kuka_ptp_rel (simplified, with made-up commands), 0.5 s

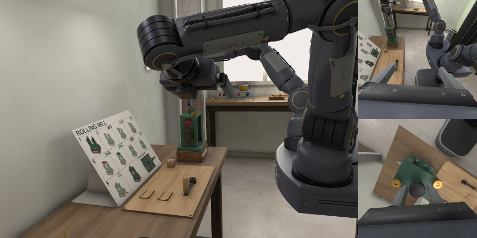R joints 21 36 29 65 143 -85 152, 558 -322 266, 0 0 -100, -57 82 0, 48. L joints 66 21 42 74 21 115 65, 358 349 389, -15 -87 -47, -99 16 2, 110. Torso joints 503. Base. Camera 232 996 459, 28 -94 -19, -96 -27 -5

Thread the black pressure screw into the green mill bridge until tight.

R: PTP_REL {A1 2.03, A2 0.96, A3 4.21, A4 -0.18, A5 -2.67, A6 -1.16, A7 -24.66}
L: PTP_REL {A1 -0.05, A2 0.04, A3 0.00, A4 -0.04, A5 -0.01, A6 -0.01, A7 0.05}
